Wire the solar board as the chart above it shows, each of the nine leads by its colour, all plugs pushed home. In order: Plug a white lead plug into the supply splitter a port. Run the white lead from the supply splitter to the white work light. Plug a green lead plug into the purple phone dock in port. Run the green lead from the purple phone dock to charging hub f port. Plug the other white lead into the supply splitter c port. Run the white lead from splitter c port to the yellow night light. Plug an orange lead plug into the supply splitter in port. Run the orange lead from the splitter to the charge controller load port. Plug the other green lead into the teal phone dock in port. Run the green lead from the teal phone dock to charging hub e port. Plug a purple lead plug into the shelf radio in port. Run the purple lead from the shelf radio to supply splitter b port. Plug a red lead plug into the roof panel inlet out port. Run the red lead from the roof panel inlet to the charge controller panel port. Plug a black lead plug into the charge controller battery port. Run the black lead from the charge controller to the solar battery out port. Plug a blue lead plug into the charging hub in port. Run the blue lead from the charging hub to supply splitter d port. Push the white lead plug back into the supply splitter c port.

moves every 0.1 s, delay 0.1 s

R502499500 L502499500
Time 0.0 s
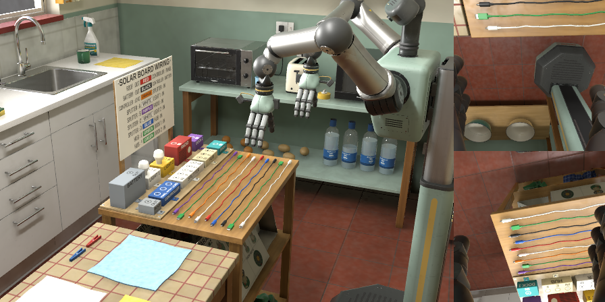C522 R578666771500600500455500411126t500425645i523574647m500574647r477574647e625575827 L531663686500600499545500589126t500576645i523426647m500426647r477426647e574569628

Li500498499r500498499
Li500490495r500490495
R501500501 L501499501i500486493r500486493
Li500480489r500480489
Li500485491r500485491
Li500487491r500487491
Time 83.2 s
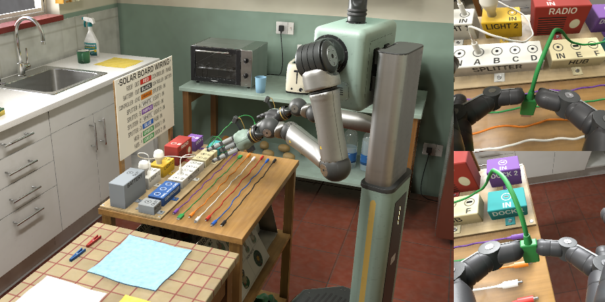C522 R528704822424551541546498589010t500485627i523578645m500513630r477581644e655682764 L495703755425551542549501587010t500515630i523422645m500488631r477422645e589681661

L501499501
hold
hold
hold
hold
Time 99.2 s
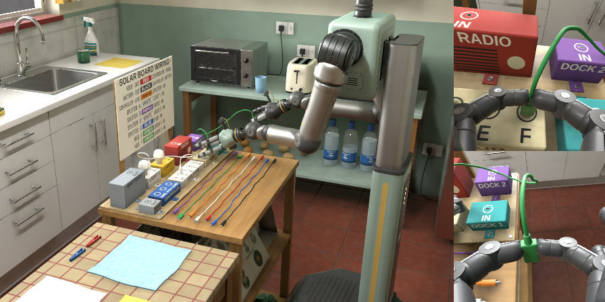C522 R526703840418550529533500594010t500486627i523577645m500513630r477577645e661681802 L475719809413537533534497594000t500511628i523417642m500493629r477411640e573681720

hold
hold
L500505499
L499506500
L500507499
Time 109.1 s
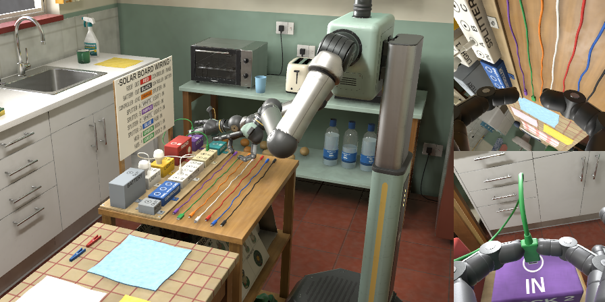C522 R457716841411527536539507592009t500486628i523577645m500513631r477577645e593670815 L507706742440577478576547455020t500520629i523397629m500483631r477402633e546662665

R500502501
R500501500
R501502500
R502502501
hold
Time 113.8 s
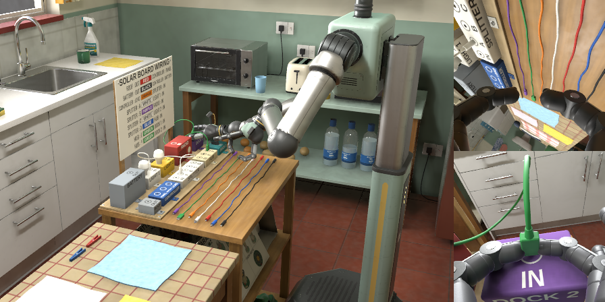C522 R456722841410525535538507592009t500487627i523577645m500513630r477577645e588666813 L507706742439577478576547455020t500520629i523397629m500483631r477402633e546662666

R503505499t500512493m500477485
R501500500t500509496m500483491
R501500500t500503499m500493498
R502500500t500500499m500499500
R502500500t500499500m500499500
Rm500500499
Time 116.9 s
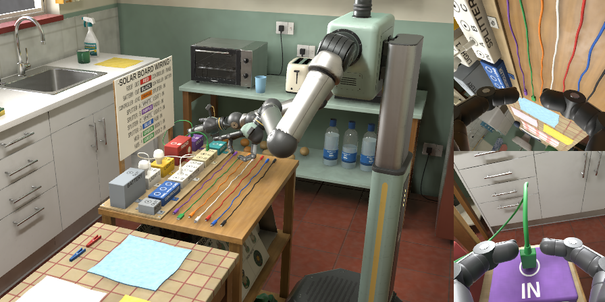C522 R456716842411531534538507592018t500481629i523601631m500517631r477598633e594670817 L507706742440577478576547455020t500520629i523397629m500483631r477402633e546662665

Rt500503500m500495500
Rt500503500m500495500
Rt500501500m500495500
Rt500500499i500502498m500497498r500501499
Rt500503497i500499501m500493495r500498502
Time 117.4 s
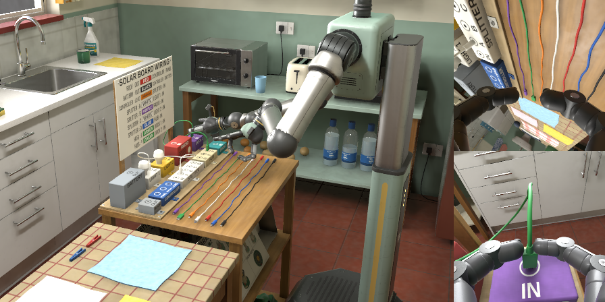C522 R456715842411531534538507592007t500486629i523600631m500511631r477602630e594670817 L507706742440577478576547455020t500520629i523397629m500483631r477402633e546662665

Ri500495504r500494505
Rt500505497i500493505m500492496r500492507
R501501499t500506498i500493505m500492496r500492506
R501502498i500493505r500493505
R502504498t500507497i500493504m500491495
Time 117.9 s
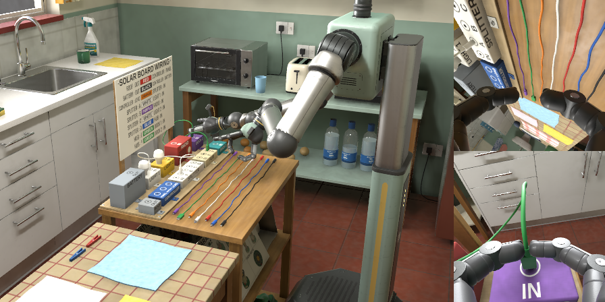C522 R456715842411530534538508592002t500487627i523593637m500507628r477594637e593670817 L507706742440577478576547455020t500520629i523397629m500483631r477402633e546662665

R503507499t500508496i500493504m500489494
R503508499t500508496i500494503m500487493r500501499
Rt500509495i500493503m500485491
Rt500510495i500493503
Ri500494503m500485491
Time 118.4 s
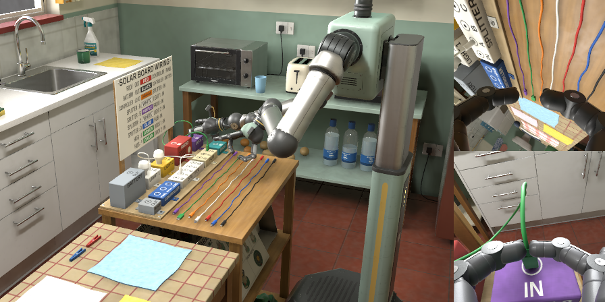C522 R456716841411530534538508592001t500488627i523584642m500507628r477585642e593669816 L507706742439577478576547455020t500520629i523397629m500483631r477402633e546662665

hold
hold
hold
hold
R502506500
hold
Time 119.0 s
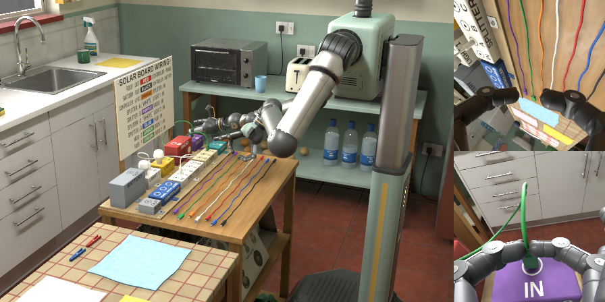C522 R456716841411530534538508592001t500489628i523578645m500507629r477584643e593669816 L507706742439577478576547455020t500520629i523397629m500483631r477402633e546662665

R502507499
R503508499
R504510500
R504511500
R505513499
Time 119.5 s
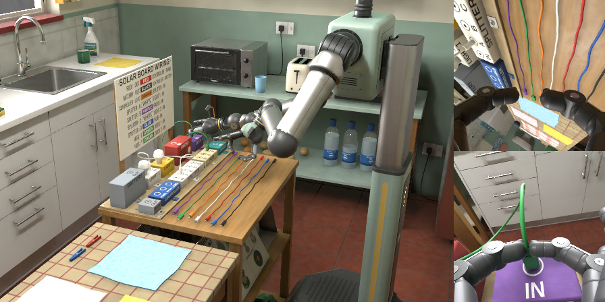C522 R456716841411530534538508592000t500489628i523578645m500507628r477584643e592669816 L507706742439577478576547455020t500520629i523397629m500483631r477402633e546662665

R505514499
hold
hold
hold
R503507500
R502501500
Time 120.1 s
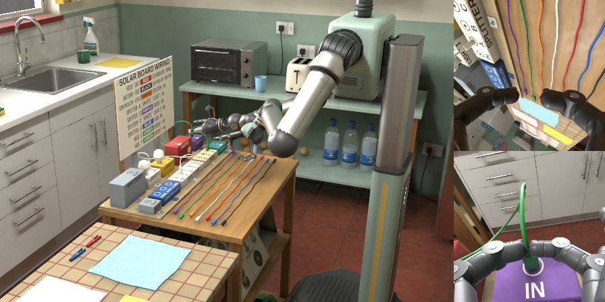C522 R456716841411529534538507592001t500489628i523578645m500507629r477584643e592669816 L507706742439577478576547455020t500520629i523397629m500483631r477402633e546662666

R501499501t500505497i500506497m500491495r500508495
Rt500496501i500514492m500503500r500514490
R502500500t500490503i500519489m500512502r500513491
Rt500490501i500517489m500514502r500514489
Rt500491501i500512491m500514502
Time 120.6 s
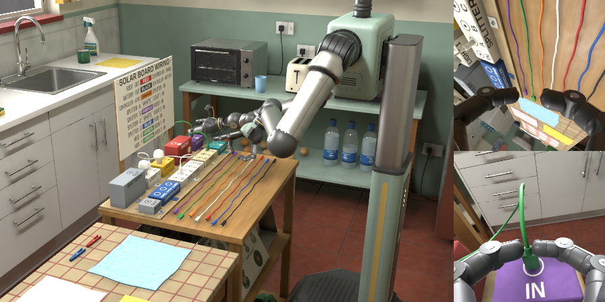C522 R456716841411531534538507592011t500484629i523593637m500512629r477595636e593669816 L507706742440577478576547455020t500520629i523397629m500483631r477402633e546662665

Rt500496500i500506494m500507501r500504496
Rm500501500r500502498
R503498500r500502498
R509496498t500497500m500502500
R517494495500500499500t500493500m500506500
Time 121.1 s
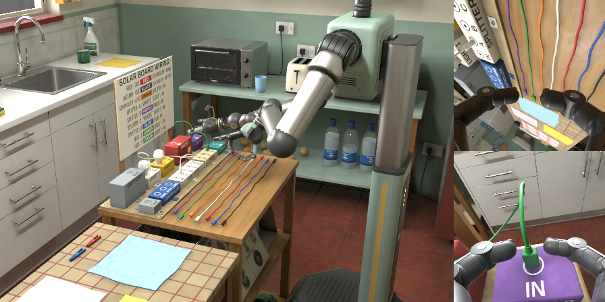C522 R456716841411531534538507592025t500478629i523598633m500521631r477600632e593670816 L507706742440577478576547455020t500520629i523397629m500483631r477402633e546662665

R523492493498500496500t500492500i500504496m500508500
R524489492497500493500t500493500e524512504
R523486493497500491500e520509505
R522484492497500490500i500506494e516507503
R521482493499500489500
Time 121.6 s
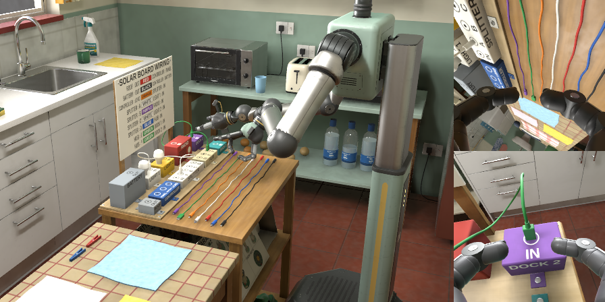C522 R468711837415542532539507592041t500470629i523598633m500529631r477601631e606676817 L507706742440577478576547455020t500520629i523397629m500483631r477402633e546662665

R521480492502498489500
R523480492507496489500i500504496
R524481493510494489500
R528486492510491489500
R533492493509489489500e519502521
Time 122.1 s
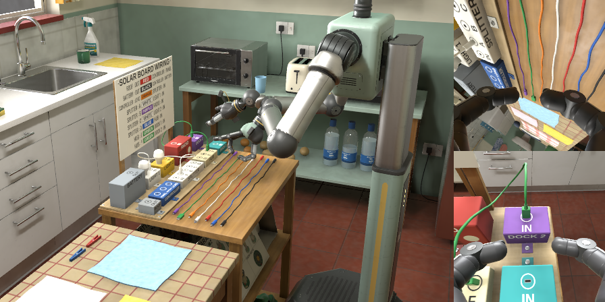C522 R480701832423556532532490594042t500469629i523599633m500529631r477601631e612679821 L507706742440577478576547455020t500520629i523397629m500483631r477402633e546662665

R538498495509488490500e526503523
R540502498508488491500i500504496e531503520
R544506500508487490500
R547507502509487490500
R547508504509489490500
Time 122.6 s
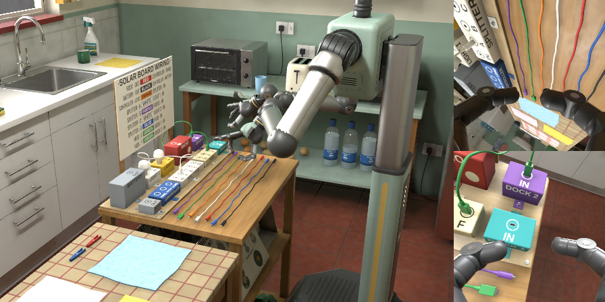C522 R502702830429566525506470595042t500469629i523598633m500529631r477601631e628680832 L507706742440577478576547455020t500520629i523397629m500483631r477402633e546662665

R548509505509490489500i500504496
R546508506510490489500
R546507508510490488500e528487528
R544505509510492488500e521484532
R541503508511493488500i500504496e513480535
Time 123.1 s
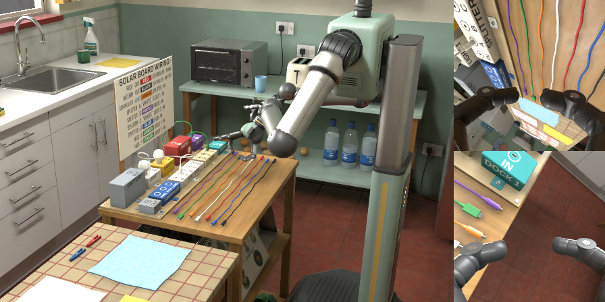C522 R528707834439575525480455587042t500469629i523598633m500529631r477601631e647676845 L507706742440577478576547455020t500520629i523397629m500483631r477402633e546662665

R538502507511493487500e505476539
R535501507511494487500e498472540
R533500507511495487500e492472536
R531499506511495487500i500504496e489476528
R529498505510495486500e489482519
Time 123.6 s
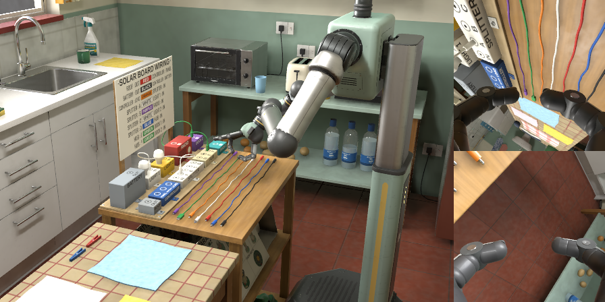C522 R548708839454581535459445573042t500469629i523598634m500529631r477601631e649661867 L507706743440577478576547455020t500520629i523397629m500483631r477402633e546662665

R527497504510496486500t500503500i500505496m500498500r500502498e490488512
R525497503511497486500t500506500m500495500e489493507
R521497503511497486500t500509500m500491500e489499502
R518497502510497486500t500504500i500503497m500495500r500502498
R517498501509498487500t500503500m500495500
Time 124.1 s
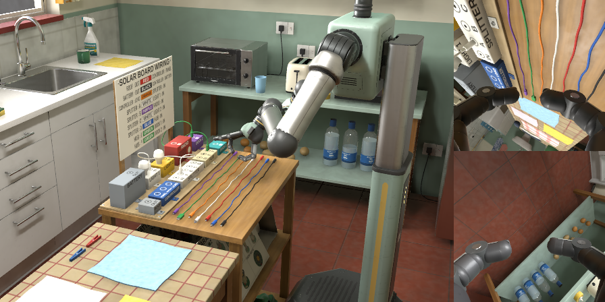C522 R562707842472583549439445558031t500475629i523601631m500523631r477601631e643654875 L507706742439577478576547455020t500520629i523397629m500483631r477402633e546662665

R513497501508498490500m500496500
R511497500508498491500t500502500m500496500
R510498500507499491500t500503500
R508499500506499492500t500501500m500499500e506518483
R506500501504499495500t500502498i500502498m500495498r500502498e512519482
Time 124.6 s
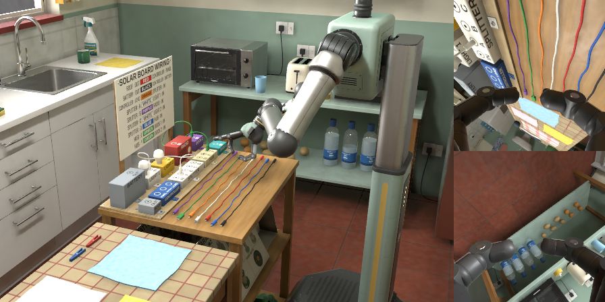C522 R569705842486579560428450548023t500477630i523599632m500518631r477600631e638655874 L507706742440577478576547455020t500520629i523397629m500483631r477402633e546662665

R504500501502500498500t500501499i500503497m500499500e506508492
Rt500501499m500498499
Rt500502501i500503498m500502501r500504496
Rr500504496 L500500500
R501499499i500504496
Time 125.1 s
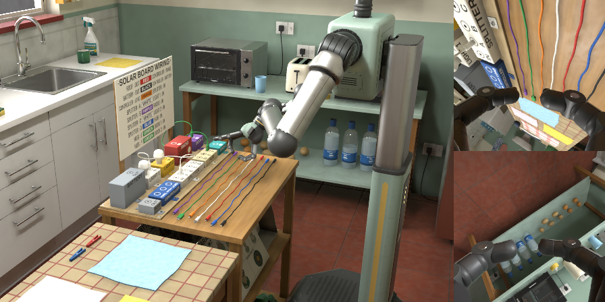C522 R570706843488577562426451546020t500479629i523600632m500517630r477600632e642660869 L507706742440577478576547455020t500520629i523397629m500483631r477402633e546662665

Rt500501500
Ri500502498
hold
R501500499
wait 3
B500504502
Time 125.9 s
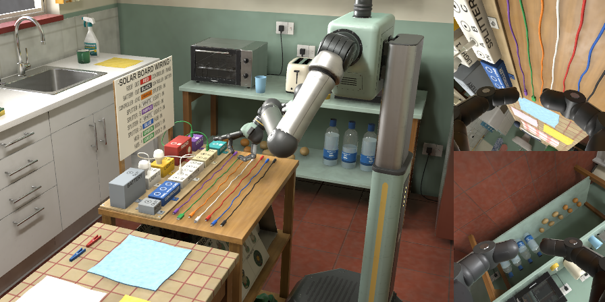C522 R570706842488577562426451546020t500480629i523603629m500518631r477600632e642660869 L507706742440577478576547455020t500520629i523397629m500483631r477402633e546662665

B499514508
B499528516
B498541523
B497551529
B496558533
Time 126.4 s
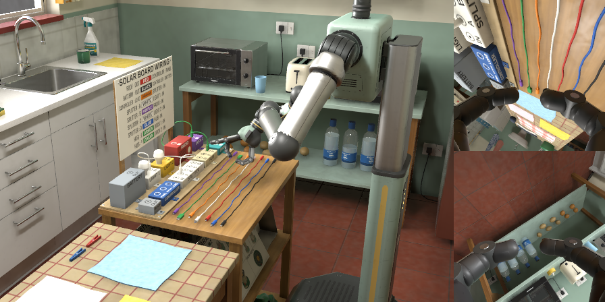C522 R562706830485578561424451543020t500480629i523603629m500518631r477600632e632660859 L503705728440576475578547458020t500520629i523397629m500483631r477402633e545662651

B496559534
B496555531
B497547527
B497538522
B498524515
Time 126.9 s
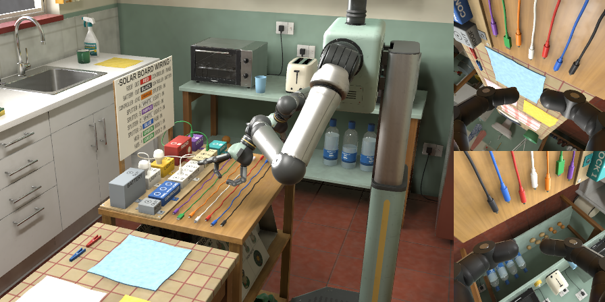C522 R542705791478577560419451533020t500480629i523603629m500518631r477600632e609660830 L496706683444577469582547468020t500520629i523397629m500483631r477402633e547662614

B499510507
hold
hold
hold
hold
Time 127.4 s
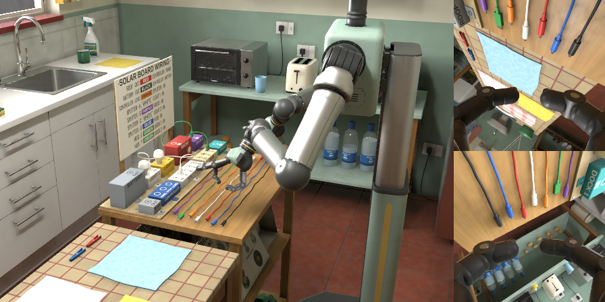C522 R539706785476577559418451531020t500480629i523603629m500518631r477600632e604660824 L496706675445577467583547470020t500520629i523397629m500483631r477402633e548663606

hold
hold
hold
hold
R503508509499499498500 L504508500499501497500
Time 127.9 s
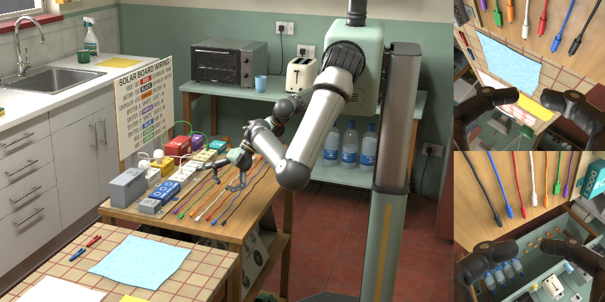C522 R539706784476577559418451531020t500480629i523603629m500518631r477600632e604660824 L496706674445577467583547470020t500520629i523397629m500483631r477402633e548662606

R504516517498499495500 L507517499498501495500
R508520524498499493500 L508520499497500494500
R510522529499499492500 L507521499497500493500
R512522530499499492500 L506521499498500493500
R513522528499499491500 L505520499498500493500
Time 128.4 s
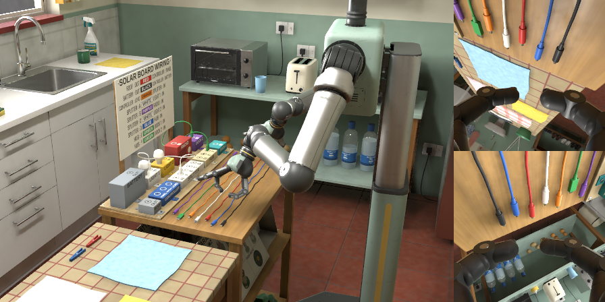C522 R542714794484581557413461531020t500480629i523603629m500518631r477600632e613659826 L498714674452580465587538468020t500520629i523397629m500483631r477402633e552666608

R515523526499500491500 L506520499498500493500
R516524522499501491500 L505520498497500493500
R514521516498501492500 L505521499497500493500
R511516509498501495500 L504520499497500494500
R506508503499501498500 L503512499
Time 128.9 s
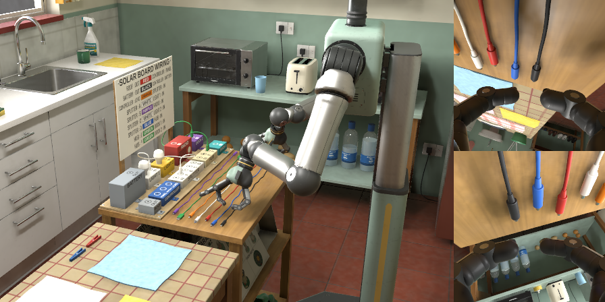C522 R549727807498584554408477533020t500480629i523603629m500518631r477600632e625661823 L501726673463584460591524467020t500520629i523397629m500483631r477402633e557671614

R502502501 L501503499500501499500
hold
R501499499
hold
hold
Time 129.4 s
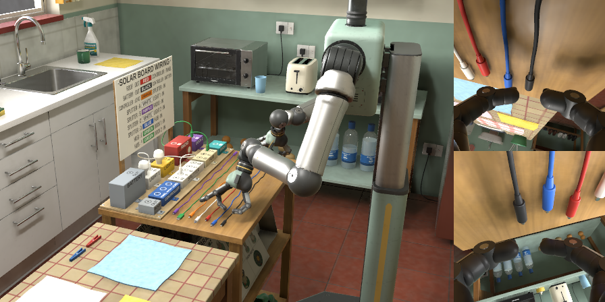C522 R551729808500585553408479534020t500480629i523603629m500518631r477600632e627662821 L501729673466585459592521466020t500520629i523397629m500483631r477402633e558672615

hold
R500499499 L501499499
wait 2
L500500499
hold
R498503496 L496502494
R495511489 L489508484
R494515488 L487513481
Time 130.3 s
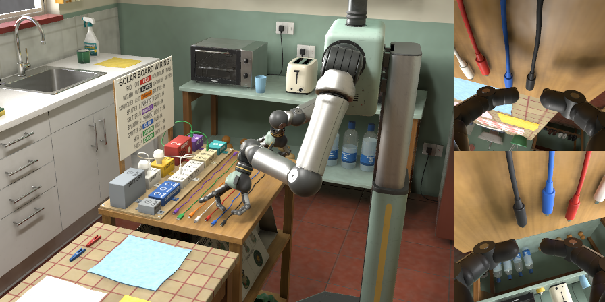C522 R550731807500585553408479534020t500480629i523603629m500518631r477600632e626662821 L500730671465585459592521466020t500520629i523397629m500483631r477402633e558672614

R497515494 L494514490
R501513498 L500512497
R504509498 L503507500
R508504497500500500500t500501499m500499499r500503497 L508503498m500501500
R514501493t500503499i500498502m500494498r500502498 L515501496t500497499i500502502m500505498r500497497
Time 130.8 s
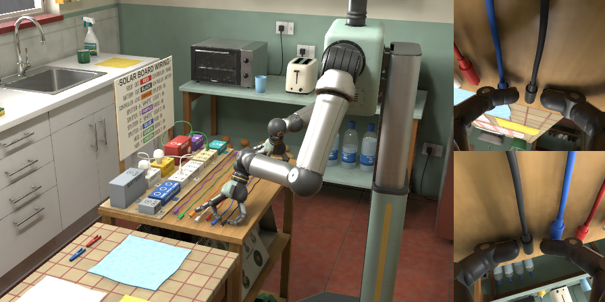C522 R549737804500585553408479534018t500482628i523603629m500518631r477600632e623665819 L498736667465585459592521466020t500520629i523397629m500483631r477402633e558671612

R519501490t500506497i500495505m500488494r500499501 L520501495t500493497i500505504m500511494r500499500
R521500490t500509496i500494505m500484491r500496503 L522500494t500490495i500506505m500516491r500503502
R521500490t500498502i500501499m500503502r500504496 L521499494t500492496i500506505m500512493r500505504
R520500490t500497503 L521499495t500502502i500496497m500494504r500495495
R519500490t500496503m500507505 L520500496500499500500t500503502m500492505
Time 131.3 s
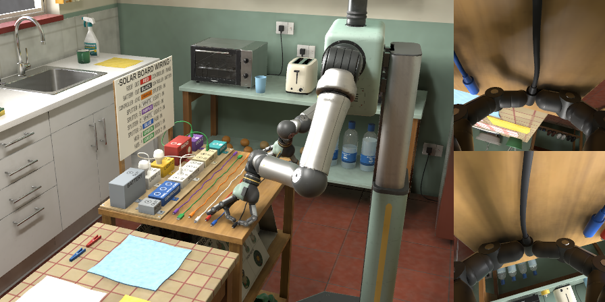C522 R558738800500585553408479534007t500486627i523598633m500510627r477597634e625661822 L507737665465585460592521466007t500515627i523403633m500491627r477404635e560668607

R519500490m500504502 L521500495m500491505r500495496
R515498493t500496502m500501501 L516497496t500502501m500496502r500496496
R506494497 L506494498
R500488500m500499499 L500488500r500496496
R498481501t500501499 L498482501m500501499
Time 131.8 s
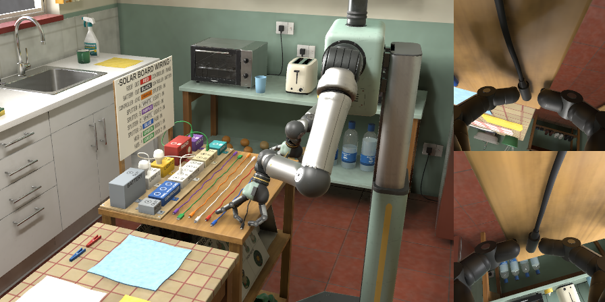C522 R565736796500585553408479533017t500481630i523602629m500516631r477602629e625659825 L515735663466585459592521466017t500517629i523398629m500483631r477402633e562666603

R491482504t500499499m500502500 L491483503t500502500m500499499r500496496
R478489509m500502500 L478491506t500502500
R468496511 L469497509
R464497513 L465499510
R464497513 L465498510
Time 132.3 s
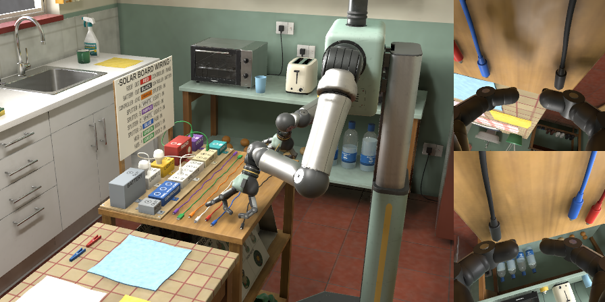C522 R554730800501585553408480534020t500480629i523602629m500518631r477602629e624661823 L505729666466585459592521467019t500519629i523397629m500482631r477402633e561669607

R466496512 L467498510r500496496
R475497509 L475498507
R488498505 L488499503r500494494
L499499500
hold
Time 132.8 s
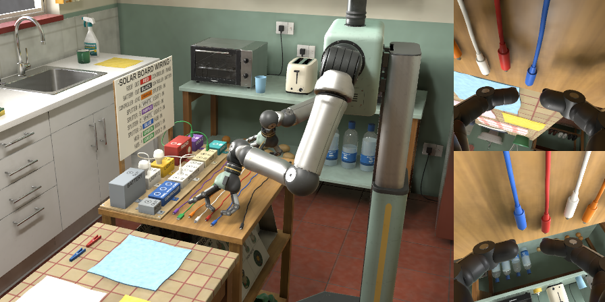C522 R541729805501585553408480534020t500480629i523602629m500518631r477602629e618666817 L492729670466585459592521467020t500519629i523397629m500482631r477402633e557672616

Lr500496496
hold
R500501499 L499501499
R500508499 L495506495497503501500
R499515498 L491511492494505503500
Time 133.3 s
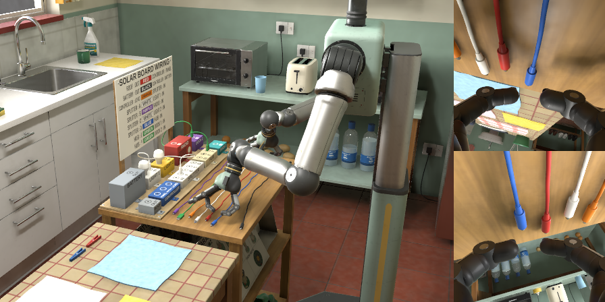C522 R541730805500585553408479534020t500480629i523602629m500518631r477602629e618666818 L491730669465584459592521466020t500519629i523397629m500482631r477402633e557672616

R499517498 L493514494r500496496
R500515499 L498514497
R502510499 L502510499500500500500
R505506498t500503500m500498500 L505505499t500498500m500502500
R511502495t500503499m500497499r500499501 L511502497t500498499m500503499r500496496
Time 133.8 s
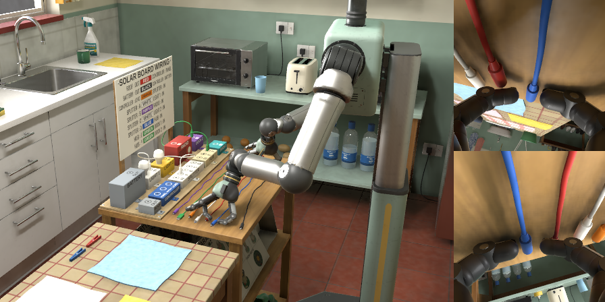C522 R541737805501584554408479534019t500481629i523602629m500518631r477602629e617667816 L489736667462581456590521461020t500519629i523397629m500482631r477402633e552669615

R517501491t500504498i500496503m500492496r500497503 L517501496t500495498i500502502m500508496r500498498
R519500490t500506497i500494505m500487493r500495505 L520500495t500492496i500505505m500514492r500501501
R519500491t500506497i500494505r500494505 L521500495t500492496i500508506m500513493r500504503
R519500491t500497502i500503497m500505503r500502498 L520500495t500503502i500498498m500495503r500497497
R517499492t500496502m500506504 L518499496t500503502m500493505r500495496
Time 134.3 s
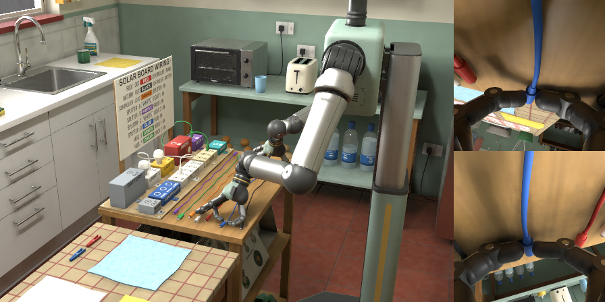C522 R549738800500585553408479534007t500486627i523597634m500510627r477597634e620665818 L498737665462581456590521461007t500515627i523404634m500490627r477405636e554668610

R510496495t500496503m500507505 L511496497t500504502m500492505r500492494
R502491498m500503502 L503491499m500496502
R499485500t500499501i500501500 L499485500t500501500m500499500
R496481503m500500499 L496481503t500501500
R484485515t500498499m500502499 L485486514501499499500t500502500m500499499
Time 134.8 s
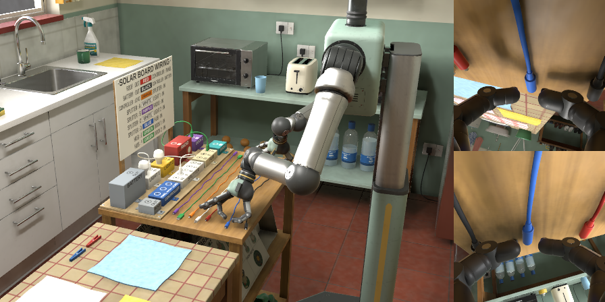C522 R552733799500585553408479534016t500482630i523603629m500516631r477602629e621663821 L501732664462581456590521461017t500518629i523398629m500483631r477398630e555667608

R471491527 L473493526503498499500
R464495533 L467497531504497499500
R467497530 L470498529504497498500m500499500
R481497518 L483498518
R494498506 L496498505
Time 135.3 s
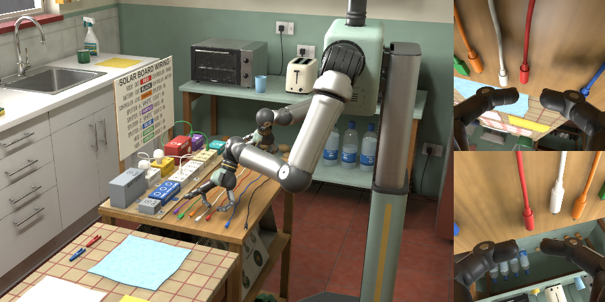C522 R536729813501585553408480534020t500480629i523602629m500518630r477602629e619667816 L487729678467585459592520466020t500519629i523397629m500482630r477399630e552673622

R501498499
hold
hold
hold
R499500500 L499500500
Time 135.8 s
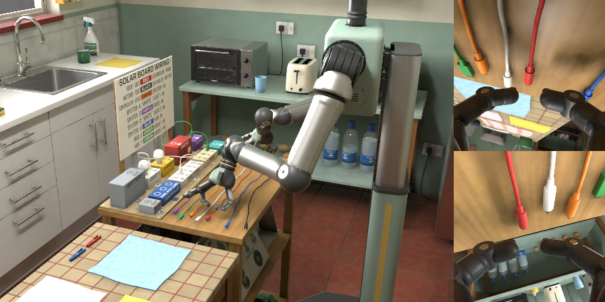C522 R536729813500585553408479534020t500480629i523602629m500518630r477602629e618667816 L487729678466585459592521466020t500519629i523397629m500482630r477399630e552673624

hold
hold
R501499500
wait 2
R501508499500499500500 L495506495
R500516499500498500500 L491512492
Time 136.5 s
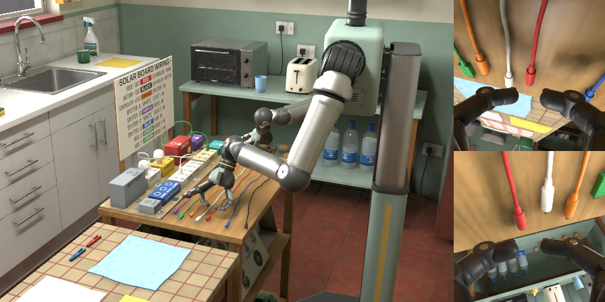C522 R536729813500585553408479534020t500480629i523602629m500518630r477602629e618667816 L486729678466585459592521466020t500519629i523397629m500482630r477399630e551673624

R500517499 L493514494
R501514499 L498513497501501501500
R502510498 L502510499
R504505498t500503500m500498500 L505506499t500498500m500501500
R509502495t500502500m500498499 L510502497t500498499m500502499
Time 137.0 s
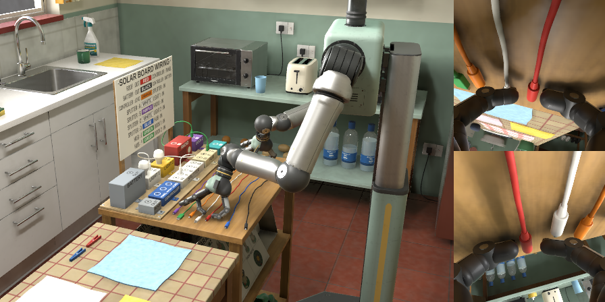C522 R536737813500585553407480532020t500480629i523602630m500518630r477602629e617668815 L483736676465585460591521466020t500519629i523397629m500482630r477399630e551672623

R514501492t500504499i500498502m500492497r500496503 L515500496t500495498i500504503m500508496r500501501
R517501491t500507497i500495504m500487493r500494505 L518500495t500492496i500506505m500514493r500504503
R516500493t500508497i500492506m500486493r500494505 L516499496t500491495i500506505m500515492r500507506
R510496495t500497503i500502498m500504503r500503498 L509496498t500502502i500497498m500496503r500497497
R503491499t500496503m500506504 L502491500t500503502i500495496m500493505r500495496
